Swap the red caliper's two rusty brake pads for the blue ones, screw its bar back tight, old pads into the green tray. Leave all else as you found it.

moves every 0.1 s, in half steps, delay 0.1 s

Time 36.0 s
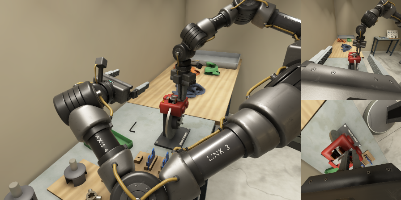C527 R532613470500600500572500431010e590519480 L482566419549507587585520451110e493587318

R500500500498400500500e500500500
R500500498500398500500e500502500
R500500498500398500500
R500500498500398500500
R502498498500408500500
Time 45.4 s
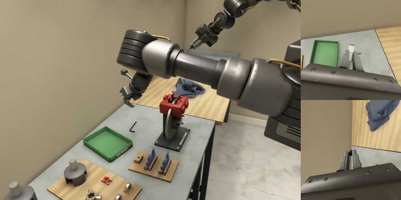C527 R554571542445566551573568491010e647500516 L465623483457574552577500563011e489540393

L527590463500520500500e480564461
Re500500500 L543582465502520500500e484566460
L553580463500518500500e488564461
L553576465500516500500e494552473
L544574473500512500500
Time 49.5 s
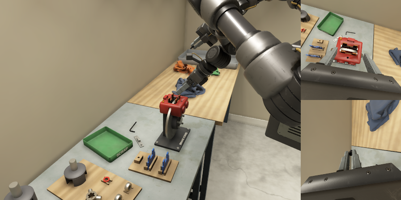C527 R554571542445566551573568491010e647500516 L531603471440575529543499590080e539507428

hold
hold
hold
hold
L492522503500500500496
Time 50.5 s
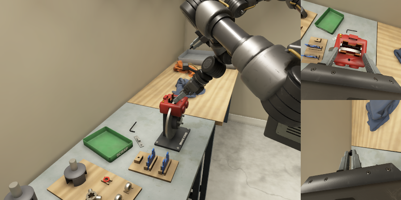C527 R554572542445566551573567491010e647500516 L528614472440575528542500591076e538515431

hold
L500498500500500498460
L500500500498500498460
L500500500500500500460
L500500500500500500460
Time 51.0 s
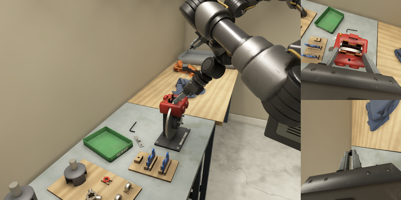C527 R554571542445566551573568491010e647500516 L528614472441576528542500591068e537516431

L500500500500500500490
L500500500500500500490
L500500500500500500490
hold
L500498500
L500490500
L500478500
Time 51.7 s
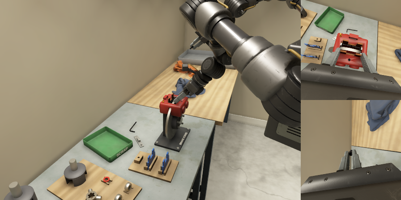C527 R554571542445566551573568491010e647500516 L528614472441576528542500591063e537516431

L500468500
L502460498
L502450498
L500448500e505458477
L500448500e508456476
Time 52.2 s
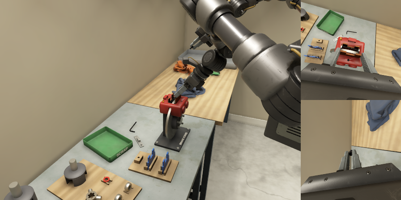C527 R554571542445566551573568491010e647500516 L528605472441576528542500591063e537509428

L500452500e513458478
L500470500e512472486
Le505490495
hold
hold
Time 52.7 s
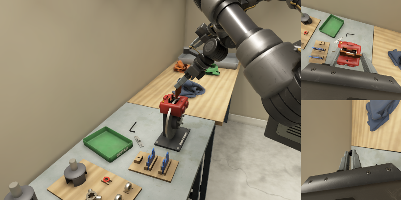C527 R554571542445566551573568491010e647500516 L528596472441576528542500591063e539501423

L474484500500502500500
L447470500500504500500
L425470500502506500500
L411480500502506502500
L407494500500506500500
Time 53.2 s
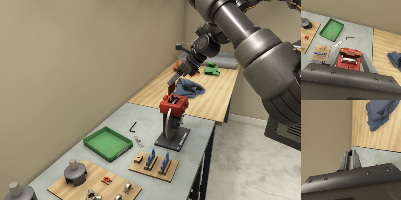C527 R554571542445566551573568491010e647500516 L518592473442576529545500589063e531498417

L407504500500506500500
L409512502500506502500e425534459
L413518501500506502500e427542461
L427514499500506500500e440538463
L445506498500504500500e450532467
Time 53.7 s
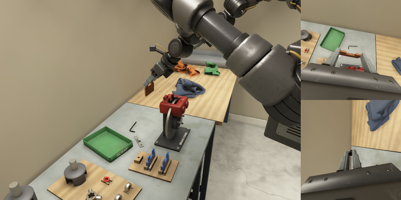C527 R554571542445566551573568491010e647500516 L493594473443575533550500587063e512505406

L472500500
L494498499
hold
hold
hold
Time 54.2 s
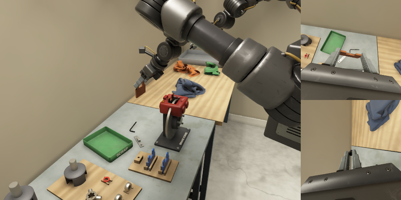C527 R554571542445566551573568491010e647500516 L485595473444576533551500586063e505510401

hold
L474520500502504500500
L450542502502506500500e458550480
L431558501500506500500e449568473
L421564500500506500500e453570473
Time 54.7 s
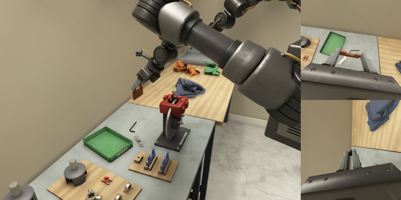C527 R554571542445566551573568491010e647500516 L480599473445575535553500585063e501515399

L419566500502506500500e453580469
L423564502502506502500e461574472
L423564500500506502500
L423562502500508500500e477566481
L421564500500508500500e479572481
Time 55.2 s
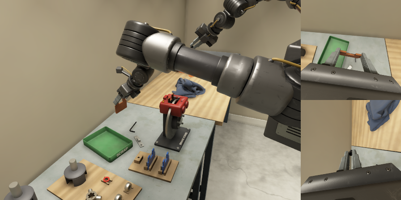C527 R554571542445566551573568491010e647500516 L458617473446575538558500582063e490534393

L421564500502506502500
L421564500502506502500
L425562501500506500500
L428562503500506500500e508574515
L433562500502506502500
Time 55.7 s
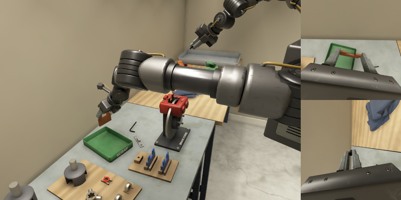C527 R554571542445566551573567491010e647500516 L437635473449576541563500578063e488552392

L453566499502504502500
L476562500
L492556499500502502500
L500546502
L504532501500500500500
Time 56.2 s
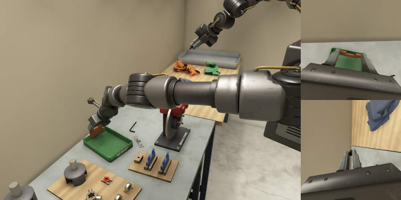C527 R554571542445566551573567491010e647500516 L426652473450575543565500576063e493570398

L504520497500500500508
L511510490
L520506483
L525510478
L525514478
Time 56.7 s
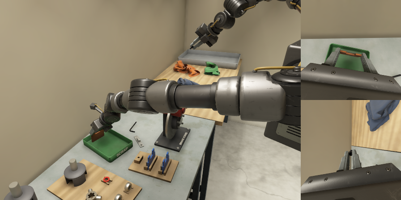C527 R554571542445566551573568491010e647500516 L428657472450575544565500576064e493573396

L523516480
L522520482
L520524485
L516526485
L514526488
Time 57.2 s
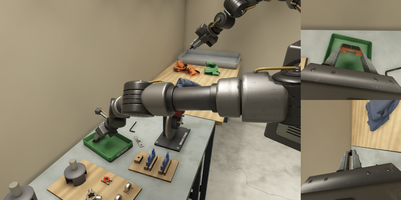C527 R554571542445566551573568491010e647500516 L434662467450575543565500576064e489572389

L511524490
L507522493
L505520495500500500512
L504514497
hold
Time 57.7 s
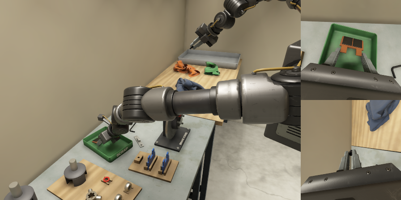C527 R554571542445566551573568491010e647500516 L437668464450575543566500576064e489576388

hold
hold
hold
L500468500
L502438502500500500504
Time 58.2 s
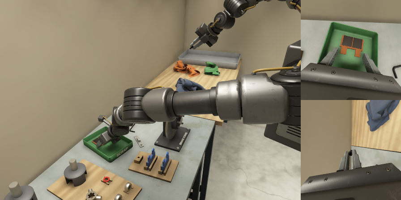C527 R554571542445566551573568491010e647500516 L437669464450575543565500576076e490577388

L507422503
L517424507500498498500e486438490
L533424519500494498500
L553424530500492500500
L566428534500492500500
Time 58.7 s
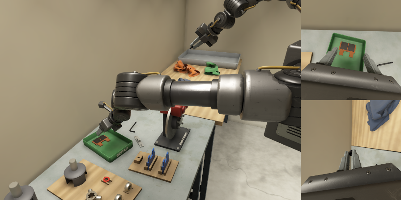C527 R554571542445566551573568491010e647500516 L441650466450575543564499577080e486562385

L574426531498492500500
L574430523498492500500
L578430520500492500500e515452534
L579432516500492498500e519452533
L583432513500492498500e522456539
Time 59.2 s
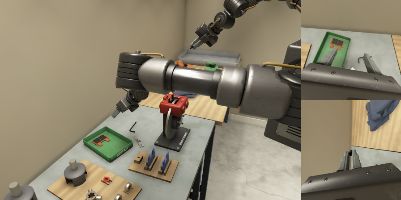C527 R554571542445566551573568491010e647500516 L461630474446575539558500581080e488549392

L585436511498492500500e529456544
L585436511498492500500e536450551
L588442507500492500500e547432553
L594448504500492500500e564414561
L595454499498492500500e579406563
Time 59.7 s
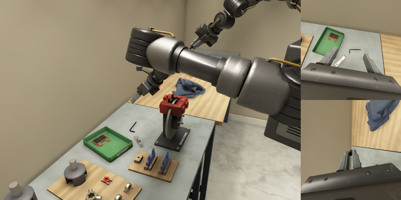C527 R554572542445566551573567491010e647500516 L483613477444575536553499585080e496535403

L598460495498492498500e590408559
L600468493498490498500e600414555
L602472490498490498500e609420552
L599478489500492498500e610432544
L591486488500492500500e601452537
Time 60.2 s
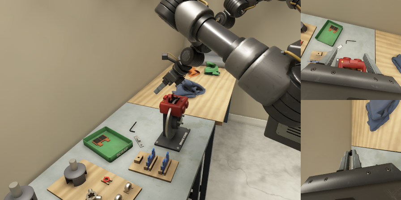C527 R554571542445566551573567491010e647500516 L510602476442575531546499589080e521511419

L556510495e561492531
L519534503e520522523
L499530504
L494512503
hold
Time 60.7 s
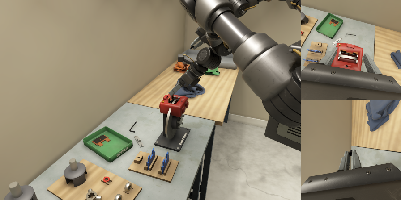C527 R554571542445566551573568491010e647500516 L523605475440575529543500590080e535508426

L504498497
L502502500500500500496
L494522503
L487542506498498500500
L486542504
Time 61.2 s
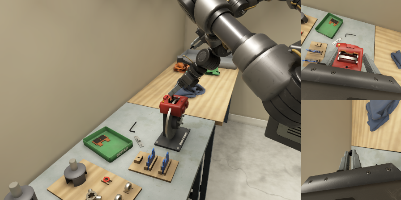C527 R554571542445566551573568491010e647500516 L522607475441575529543499590076e534510427

L490532504
L498516500
hold
hold
L500498500500500500460
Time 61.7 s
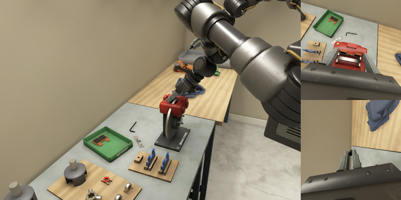C527 R554571542445566551573568491010e647500516 L520614476440575527542500591076e533516429

L498500500500500500460
L498500500500500500460
L500500500500500500460
L500500500500500500490
L500500500500500500490
L500498500500500500490
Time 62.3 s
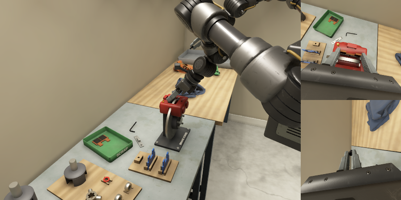C527 R554571542445566551573568491010e647500516 L520614476440575527542500591063e533516429

L500490500
L500478500
L502466498
L502458498
L500452500
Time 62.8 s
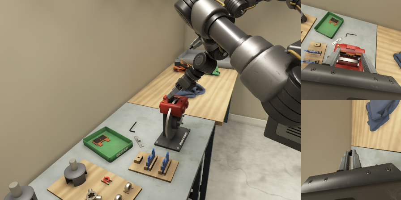C527 R554571542445566551573568491010e647500516 L520609476440575527542500591063e533513428

L500450500
L500448500e507460479
L502454498e507462481
L502472500
hold
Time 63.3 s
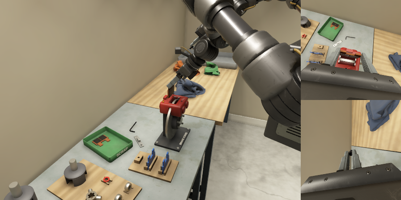C527 R554571542445566551573568491010e647500516 L520596476440575527542500591063e534504423

hold
L500500500
L496498499
L476488500500504500500
L449478500500506500500
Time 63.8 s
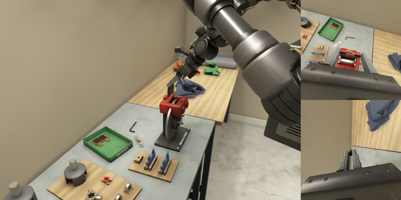C527 R554572542445566551573568491010e647500516 L519596476440575528543501590063e534503422

L425478500502506500500
L411488502502506500500
L409504502500508500500
L413518503500508502500e428540465
L421532502500506502500e424560469
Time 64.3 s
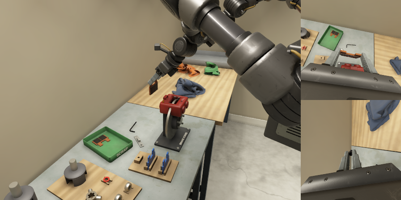C527 R554571542445566551573568491010e647500516 L497594476443576532548500587063e519503412

L427542501500506500500e431564470
L439542501500506500500e450552477
L455534499502504502500e463544483
L480518499502502502500
L496504501500502500500
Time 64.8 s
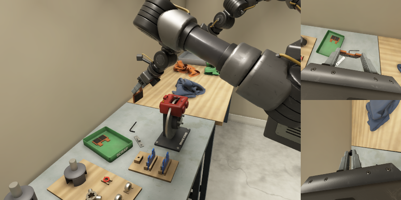C527 R553571542445566551573567491010e647500516 L481604477444575534552500585063e503518405

hold
hold
hold
hold
L478524489500502500500
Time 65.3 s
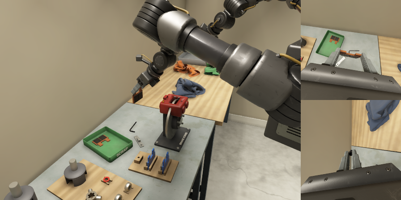C527 R554571542445566551573568491010e647500516 L481604477444575535553500585063e502519404

L454548479500504500500e454554465
L437564471502506500500
L426570467502508500500e447568445
L426572467500508500500e452570439
L428570469500508500500
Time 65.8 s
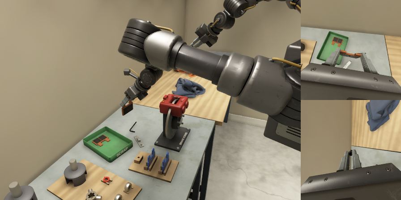C527 R553572542445566551573567491010e647500516 L466619471446575538557500582063e492532395

L428570469500508502500e467566446
L431568470502508502500e473566445
L428574469502508500500
Re500500500 L435570472502508500500e487562466
L454570479e495564479
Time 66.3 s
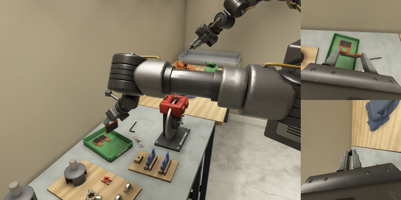C527 R554571542445566551573568491010e647500516 L447639462449575541563500578063e484550382

L476566488e501560496
L491560497500502502500
L500552500
L502536502
L504520497500500500508
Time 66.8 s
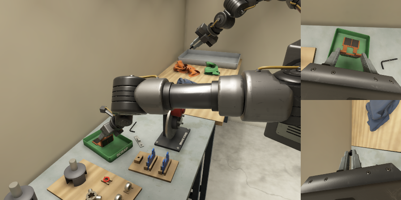C527 R554571542445566551573568491010e647500516 L442656460449575543565500576063e484564380

L511510490
L521508481
L527512478
L525516478
L523518480
